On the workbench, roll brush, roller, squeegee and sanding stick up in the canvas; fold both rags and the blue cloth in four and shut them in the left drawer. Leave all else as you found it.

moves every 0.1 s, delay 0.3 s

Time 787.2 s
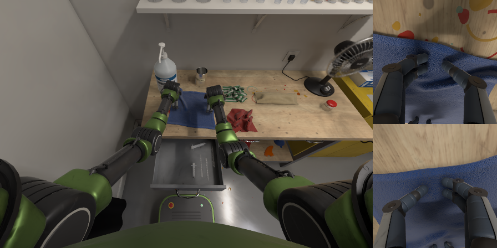C558 R541696403500600500486500401022t500480645i512519647m488519646e550640300 L484696411500600500505500600022t500520646i512481647m488481647e463630310 E500558

Rt500504500i500496500m500496500 Lt500495500i500505500m500505500
Rt500504500i500496500m500496500 Lt500495500i500505500m500505500
Rt500504500i500496500m500496500 Lt500494500i500505500m500505500
Rt500504500i500496500m500496500 Lt500494500i500505500m500505500
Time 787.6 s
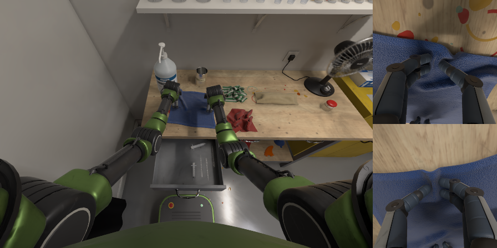C558 R541696403500600500486500401013t500484645i512514646m488515646e550640300 L484696411500600500505500600012t500515646i512486647m488486647e463630310 E500558

Rt500505500i500495500m500496500 Lt500494500i500505500m500505500
Rt500505500m500495500 Li500506500m500506500
Rt500499500i500495500 Lt500499499i500507499m500506499
Rt500498500i500495500m500495500 Li500508499m500507499
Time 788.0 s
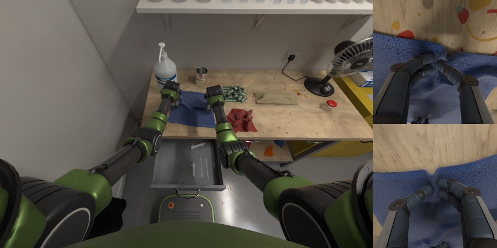C558 R541696403500600500486500401005t500488645i512511646m488511646e550640299 L484696411500600500505500600002t500509646i512490647m488491647e463630310 E500558

Ri500494500m500494500 Lt500491496i500507497m500507497
Ri500494500 Lt500478489i500516492m500515492
Ri500499500m500494500 Lt500468480i500524486m500523486
Rt500506497i500494497m500495497 Lt500466477i500527484m500525485
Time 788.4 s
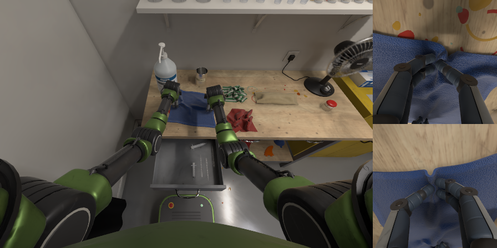C558 R541696403500600500486500401001t500489645i512508647m488508647e550640300 L484695411500600500505500600000t500510647i512493648m488494648e463630310 E500558

R500505499t500519490i500485492m500486492
Rt500529483i500476487m500478487 L499504498t500473481i500526484m500522487
Rt500532480i500474485m500475485
hold
